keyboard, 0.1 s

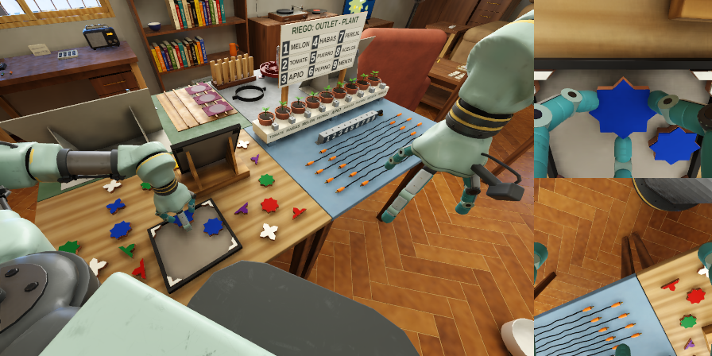R 278 312 246, 0 100 0, -92 0 39, 142, tips 0 -82 147, 71 41 147, -71 41 147. L -257 556 342, 0 100 0, 43 0 91, 50, tips 0 34 146, 29 -16 146, -28 -16 146. Base. Head 23 47. Camera 600, 0 74 68, 100 0 0

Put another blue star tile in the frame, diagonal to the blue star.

L> f2 x15
